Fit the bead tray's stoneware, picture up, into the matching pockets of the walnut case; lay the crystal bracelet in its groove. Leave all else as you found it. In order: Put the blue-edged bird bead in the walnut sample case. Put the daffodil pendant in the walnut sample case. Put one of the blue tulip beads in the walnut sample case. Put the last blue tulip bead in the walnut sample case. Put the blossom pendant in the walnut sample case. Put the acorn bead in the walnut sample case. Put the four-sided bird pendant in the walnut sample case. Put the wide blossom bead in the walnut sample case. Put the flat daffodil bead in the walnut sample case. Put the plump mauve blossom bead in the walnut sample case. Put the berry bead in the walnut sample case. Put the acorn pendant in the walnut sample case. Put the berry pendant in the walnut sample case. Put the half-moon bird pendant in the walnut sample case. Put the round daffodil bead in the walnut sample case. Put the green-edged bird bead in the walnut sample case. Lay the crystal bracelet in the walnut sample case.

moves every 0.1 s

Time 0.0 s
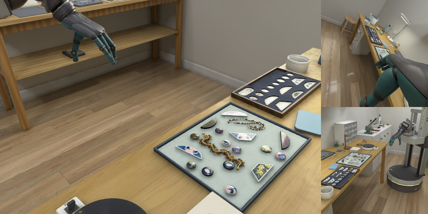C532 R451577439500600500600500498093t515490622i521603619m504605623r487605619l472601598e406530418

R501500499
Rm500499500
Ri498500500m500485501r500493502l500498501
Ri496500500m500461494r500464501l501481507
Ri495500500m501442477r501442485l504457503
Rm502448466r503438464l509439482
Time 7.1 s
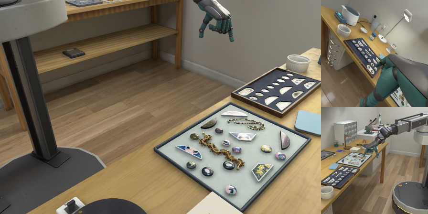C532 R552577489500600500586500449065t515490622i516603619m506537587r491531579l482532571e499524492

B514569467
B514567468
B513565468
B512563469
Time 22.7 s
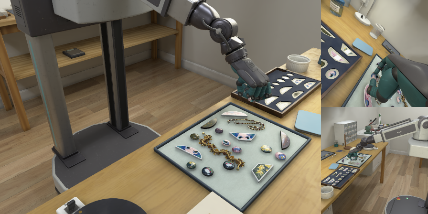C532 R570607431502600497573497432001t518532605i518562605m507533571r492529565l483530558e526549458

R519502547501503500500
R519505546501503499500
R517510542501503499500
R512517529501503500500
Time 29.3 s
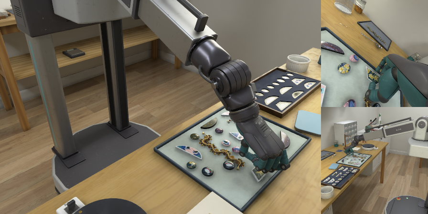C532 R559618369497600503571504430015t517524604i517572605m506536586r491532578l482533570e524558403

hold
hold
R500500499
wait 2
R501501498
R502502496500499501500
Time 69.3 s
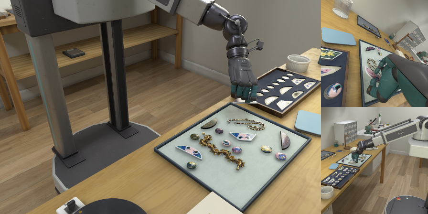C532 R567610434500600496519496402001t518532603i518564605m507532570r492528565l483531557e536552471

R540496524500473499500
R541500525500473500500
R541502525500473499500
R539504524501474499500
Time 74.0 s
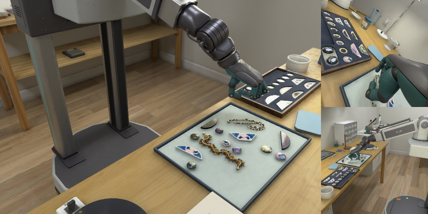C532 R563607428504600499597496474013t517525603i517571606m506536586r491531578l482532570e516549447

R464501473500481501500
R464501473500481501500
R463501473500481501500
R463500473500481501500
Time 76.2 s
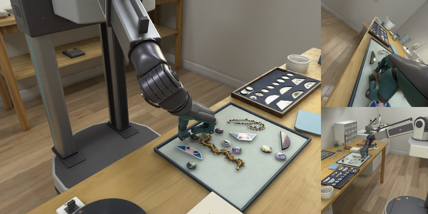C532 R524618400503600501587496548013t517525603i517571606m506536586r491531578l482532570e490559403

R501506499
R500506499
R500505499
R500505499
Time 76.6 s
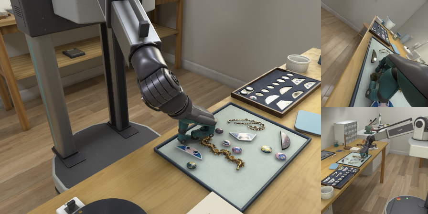C532 R524621399503600501587496548013t517525603i517571606m506536586r491531578l482532570e491561403

R500504500
R500502500501500501500
hold
R500500499500500500500
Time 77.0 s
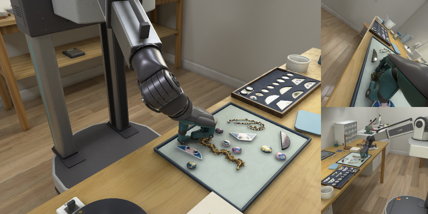C532 R524621399503600502587497548013t517525603i517570605m506536586r491531578l482532570e491562402

hold
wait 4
Rt501503501i501497500
Rt501505501i501495500
hold
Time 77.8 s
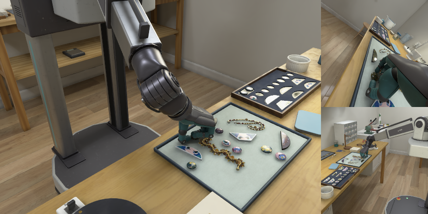C532 R524621399503600502588496548008t518528604i518567605m506536586r491531578l482532570e491562402

Rt500503500i500495499
R500500500t499499500i500495499
Rt500499499i500498499r500500499
Rt500502498i500497498m500499497r500499497l501499498
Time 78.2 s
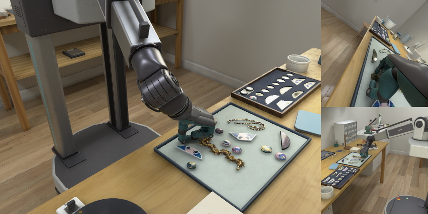C532 R524621399503600502588496548007t517528604i518564605m506536586r491531578l482532570e491562403

Rm500498496r501499496l502499496
Rt501505499i501496499m500498496r501499496
Rm500498496r500499496l502499496
Rt501504499i501496499m500499496r500499496l501500497
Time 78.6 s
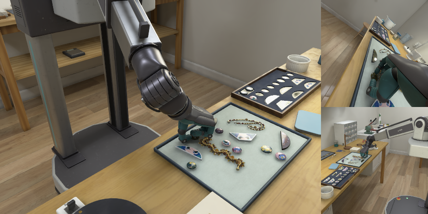C532 R524621399503600502588496548003t518530604i519563605m506534581r492530574l483531565e491562403

Rt500504499m500499496r500499496l501500497
Rm500500497r500499496
Rm500500497
hold
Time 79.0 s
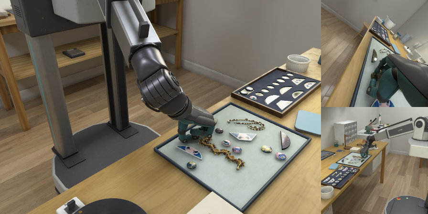C532 R524621399503600502588496548002t518531604i519563605m507533577r492529571l483531562e491562402

hold
hold
R501500499
hold
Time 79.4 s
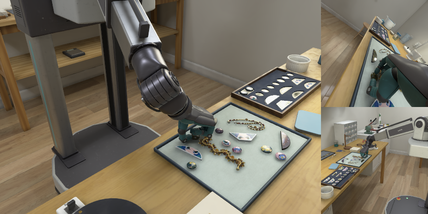C532 R524621399503600502588497548002t518531604i519563605m507533576r492529571l483531562e491562402

R501500500
R500499500
R500497499
R500490499
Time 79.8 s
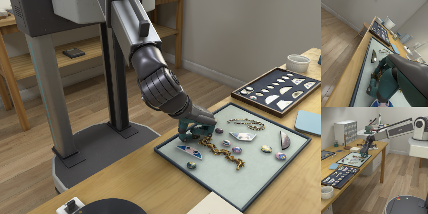C532 R524620399503600502588497548002t518531604i519563605m507533576r492529571l483531562e491561403

R501483501
R508475507500502500500
R516471515500503500500
R526478524500504500500
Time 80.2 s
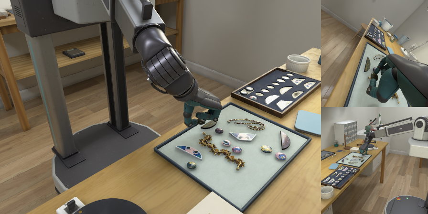C532 R529609404503600501589497546002t518531604i519563605m507533576r492529571l483531562e493552407

R533489531501504500500
R537496534501504500500
R538499534500504499500t500504497i500495498m500500499r500500497l500500499
R538500534500505499500t501506497i501493498m500499497l500500498
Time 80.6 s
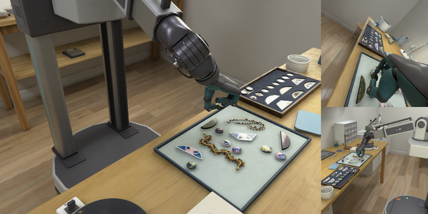C532 R544607419503600501592497540002t518531604i518563605m507533576r492529570l483531562e504549421

R537500535500505499500t501507497i501493497m500499496r500500496l501500497
R538500535500504499500
R538501535501504499500t500506497m500500497r500500496l501500498
R538501535501505499500
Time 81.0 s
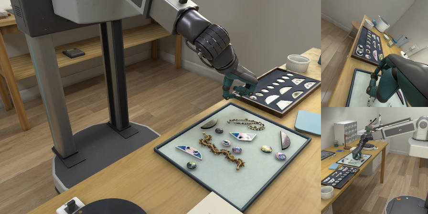C532 R561607434503600501594497534001t518531604i518563605m507533572r492529566l483531558e517549435

R537500535500505499500
R537500535500504499500i501494497m500500499r499500497l500500499
R538501534501504499500t500504497i501496498m500500501r499501498l500500501
R537505533501504499500m500500503r499501500l501500503
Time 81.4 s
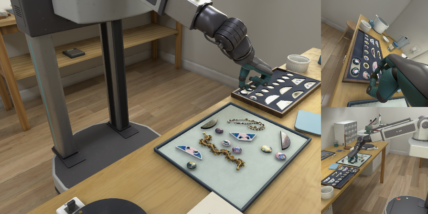C532 R577607449503600501596497528001t518532604i518563605m507533571r492529565l483531557e529549449

R534509531500504499500t500504498m500500504r500501502l501500504
R524516522500503499500
R513521512500502499500m500501503r500500501l501500503
R505517504
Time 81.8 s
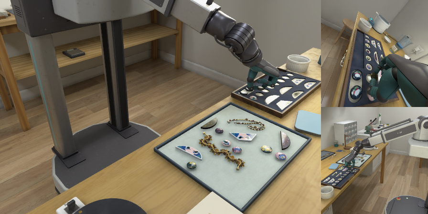C532 R585614458503600500597497524001t518532604i519563605m507533575r492529568l483531560e538554458

R502509500
hold
hold
R499500499
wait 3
R500501499
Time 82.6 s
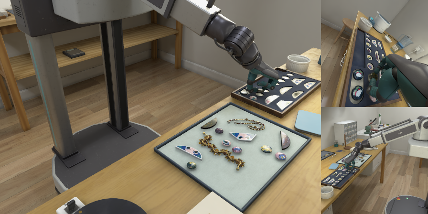C532 R586616458504600500597496524002t518532604i519563605m507533576r492529569l483530561e538557458

R500504499501501500500
R500506499
R500506499500500500500
R499505499
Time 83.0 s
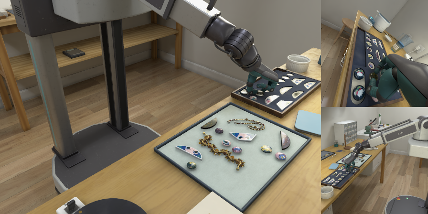C532 R586618458504600501597496523002t518532604i519563605m507533576r492529569l483530561e538558458

hold
hold
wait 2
Rt500502499i500497499r499500500l500500501
Rt500501500i500499500r499500500
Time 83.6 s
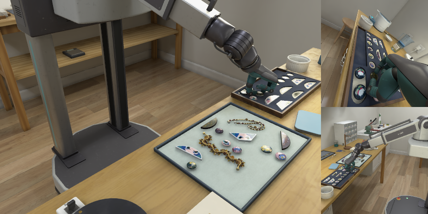C532 R586618458504600501597496523002t518532604i519563605m507533576r492529569l483530561e538559458

Rt500499500i500501500r500500499l501500500
Rr501500500l501500500
R500500499t500498500i500501500
Rt500497500i500503500m500501503r500500503l500500502
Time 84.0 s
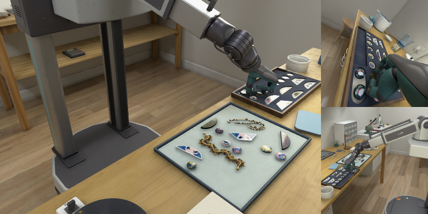C532 R586618458504600501597496523003t518531604i518564605m507534576r493529569l483530561e538559458

Ri499503500m500501506l500501505
Rr499500503l500501505
R501500499r499501503l500500502
R502500499l500500502
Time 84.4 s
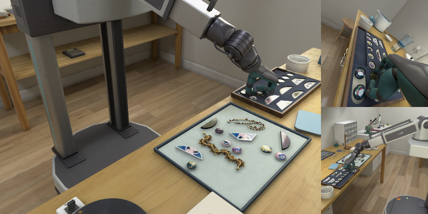C532 R586618458504600501597496523008t518528604i518567605m507534582r492530573l483531565e538559458

R503500500t499500500
hold
hold
hold
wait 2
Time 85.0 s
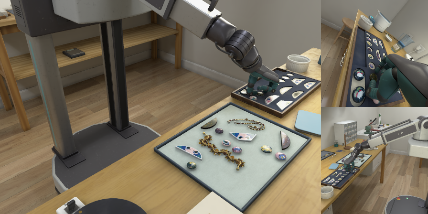C532 R587618458504600501597496523008t518528604i518567605m507534582r491530575l482531566e539559458

R500498499
R499490498500499500500t500496500i500504500m500501502r500500501l500501502
R498481495500497500500t499494501i499505500m500501503r500501502
R492478483500489500500t499495500r500501502l500501502
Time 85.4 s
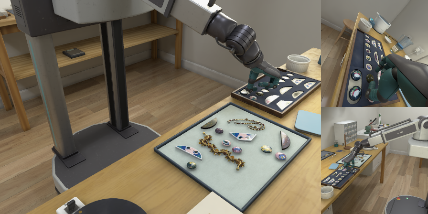C532 R586613456504600501596496527014t517524605i517571605m507535584r491531576l482531567e539555457

R486479470500480500500m500501503r500501502l500501502
R480487460501476500500i500501500l500501502
R478494454501474501500l500501502
R477499452500474501500
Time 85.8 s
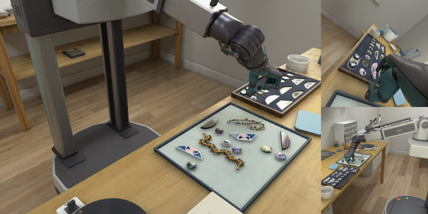C532 R578608440503600502581496559017t517523604i517573605m507536586r491532578l482532569e538551437

R477500452500474500500
R477501453500474500500l500500501
R477501453500474501500
R477501452500474501500
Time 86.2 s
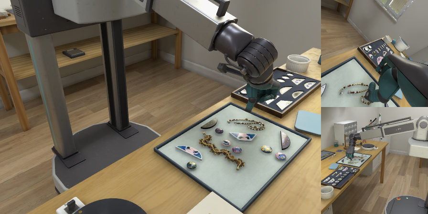C532 R568608420503600503553496585017t517523604i517573605m507536586r491532578l482532570e538552413

R477501452500473501500
R478506454500474501500
R480511458500475501500
R485518470500480501500
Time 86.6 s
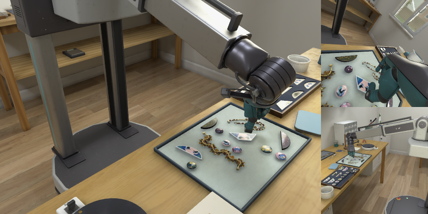C532 R559611402502600504518496598017t517523604i517573605m507536586r491532578l482532570e541554392

R492523484500486501500
R497518494499493501500
R500509498
hold
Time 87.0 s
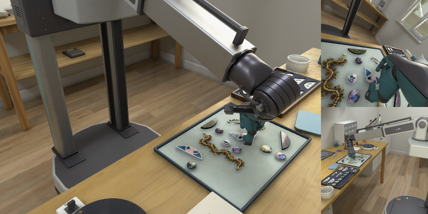C532 R558618400501600504510496599017t517523604i517573605m507536586r491532578l482532570e543560388

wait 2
R499501499
R498503498
R498504498
R499505499
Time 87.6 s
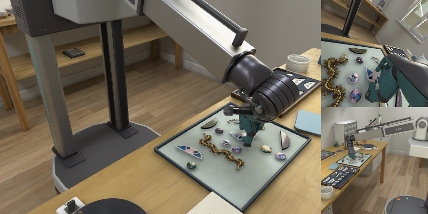C532 R557619399501600503510497599017t517523604i517573605m507536586r491532578l482532570e543561388

R499506500
R499506500
R500505499
R500503499
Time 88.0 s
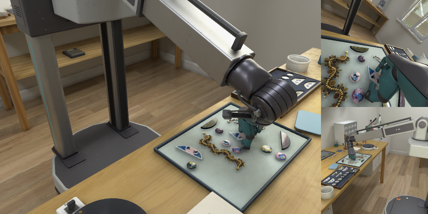C532 R557621399501600503510497599017t517523604i517573605m507536586r491532578l482532570e543564388

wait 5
Rt501500500
hold
Rt501501500i500498500
Rt500505500i500495500
hold
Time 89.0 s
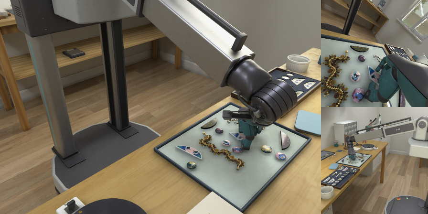C532 R557621399501600503510497599015t517524604i517571605m507536586r491532578l482532570e543564388

Rt500504500i501495500
Rt500499500i500499500
Rt500501499i500497498m500500499r500499498l501500500
Rt500504498i501494497m500498496r500499496l501499496
Rt500506498i501493497l502499496
Ri501494498m500498496r500499496l502499496
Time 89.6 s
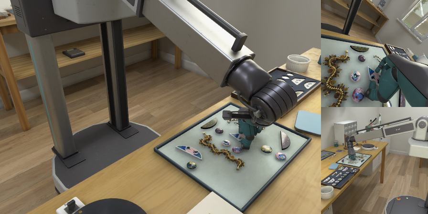C532 R557621399501600503510497599010t517526604i518568604m507535583r492531575l482531567e543564388

Rt501507498i501493498m500498496r500499496l502500496
Rm500498496r500499496l501499496
Rm500499496r500499496l501499496
Ri501495499m500499496r500499496l500499496
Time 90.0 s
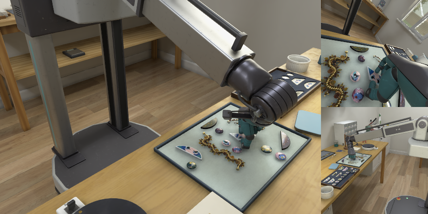C532 R557621399501600503510496599008t517526604i518566604m507533579r492530571l484530562e543563387

Rm500499496r500499496
Rm500499496r500499496l500500498
Rm500499496r500499496l501501498
hold
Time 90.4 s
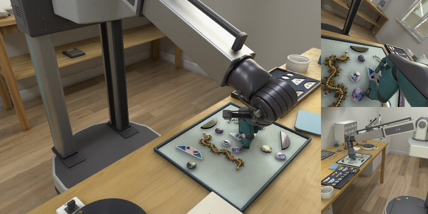C532 R557621399501600504510496599007t518527604i518567605m507531574r492528567l483530558e543563387

R500498500m500500497r500500496l500501499
R500489500500501500500
R503478503500505500500t500507497i501493497m500501498
R510470512500515500500
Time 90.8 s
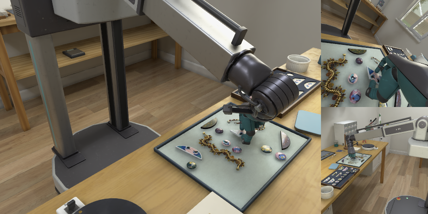C532 R557616400501600503513496599007t518528604i518567605m507532571r492528565l483531557e542559388

R519470523500524500500
R527480533500528500500
R532491539500529500500
R534497542501530500500
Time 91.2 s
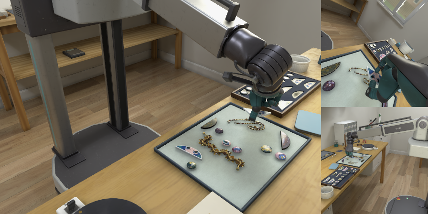C532 R568607413501600502549498587007t518528604i518567605m507532570r492528565l483531557e541551403

R535499542501530499500
R535500542500530499500
R535500542500530499500
R535500543500530498500
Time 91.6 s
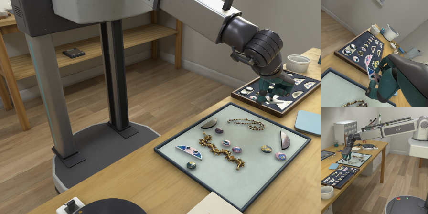C532 R583607431501600502582498558007t518528604i518567605m507532570r492528565l483531557e544550426

R534500542500530498500
R534500542500530499500
R535500542500529499500
R535500542500529499500
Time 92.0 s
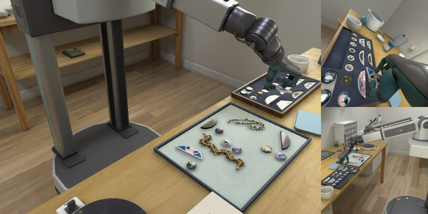C532 R598607448502600501598498518007t518528604i518567605m507532570r492528565l483531557e550550451

R535501543499530499500
R535500543499530499500
R535500543500530499500
R535500543500529499500
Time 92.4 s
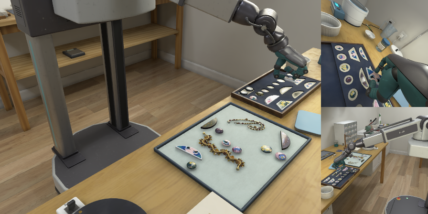C532 R613607467502600500596498473007t518528604i518567605m507532570r492528565l483531557e561550477

R535501542500529499500
R535504541499529499500
R531509536499527500500
R522517525499521500500
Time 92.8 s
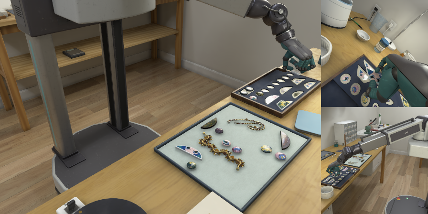C532 R627610484502600498577497436007t518528604i518567605m507532570r492528565l483531557e578552501

R511521513500514500500
R504515504500507499500
R501507500
R500502499500500500500
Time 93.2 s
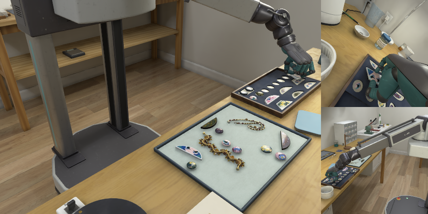C532 R630616487502600497568496427007t518528604i518567605m507532570r492528565l483531557e584558507

hold
R500500499
hold
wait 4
R501500498
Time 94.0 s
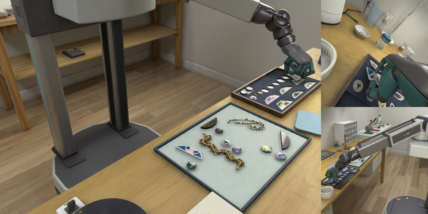C532 R630616487502600497568497427007t518528604i518567605m507532570r492528565l483531557e584558507

R502501496500499500500
R502502495501498500500
R501504496
R500505498
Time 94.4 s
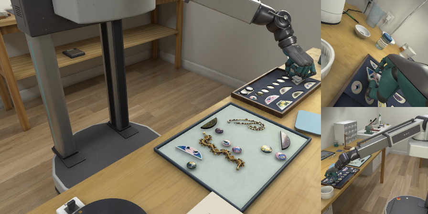C532 R631617486502600498569497428007t518528604i518567605m507532570r492528565l483531557e584559505

R500504499
R500503499
R500501499
hold
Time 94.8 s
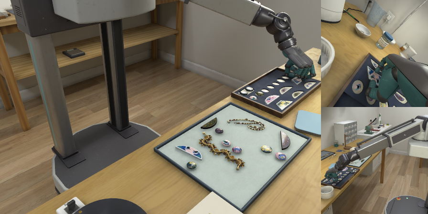C532 R631618486502600498569497428007t518528604i518567605m507532570r492528565l483531557e584560505

hold
Rt500504499i501494498
Rt500501500i500499500r500500499
Rt500499500i500501500r500500499
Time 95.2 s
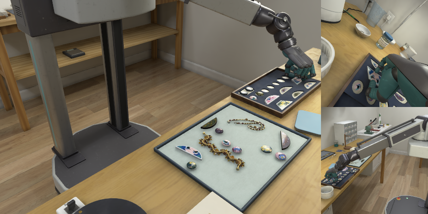C532 R631618486502600498569497428007t518528604i518567606m507532570r492528565l483531557e584560505

Rr499500500
Rt500498500i500502500r499500500
Ri500502500r500500499
Rt500498500m500501508r500501506l500499505
Ri499501500m500502509l500499507
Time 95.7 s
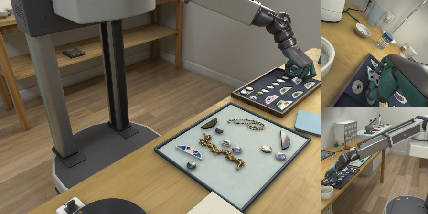C532 R631618486502600498569497428010t518526604i518570606m507532572r492528566l483531558e584560505

Rm499503510l500500506
R501500498t499500500m499503509r500501503l500501504
R502500497m500501503r500501503l500501503
Rm500501503r500501503l500502505
